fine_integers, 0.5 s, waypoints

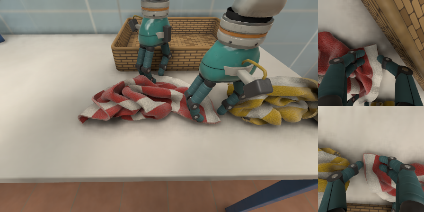R 392 -112 24, 1 -1 -100, -16 99 -1, 37, tips 0 -28 146, 12 26 147, -12 27 147. L 538 10 25, 0 1 -100, 75 -66 0, 28, tips 0 23 145, 12 -22 146, -12 -22 146. Base. Head 0 45. Camera 190 0 240, 71 0 -71, 0 -100 0
39190,-11247,2380,-2511,31189,-139,3736,0,-2792,14575,1152,2650,14652,-1151,2659,14681,53760,963,2510,-28568,-12900,-109,2795,0,2295,14547,1151,-2203,14633,-1151,-2218,14644,0,0,0,4,7841

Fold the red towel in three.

39196,-11265,1745,-2509,31187,-133,3712,0,-2820,14576,1151,2667,14656,-1152,2681,14685,53746,952,1824,-28572,-12903,-120,2747,0,2265,14602,1151,-2276,14604,-1152,-2218,14600,-5,5,0,10,7820
